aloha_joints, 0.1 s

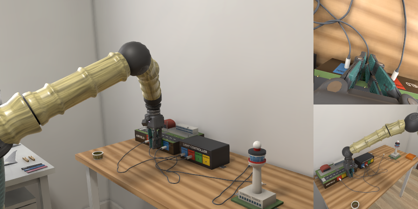R joints 114 21 42 79 -55 -60 50, 888 -146 39, 1 1 -100, 21 98 1, 10. Torso joints 562. Camera -357 -1248 594, 74 64 -21, 65 -76 -5
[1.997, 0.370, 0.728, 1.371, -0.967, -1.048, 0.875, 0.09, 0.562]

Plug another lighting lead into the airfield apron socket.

[1.999, 0.371, 0.728, 1.374, -0.967, -1.048, 0.875, 0.21, 0.562]
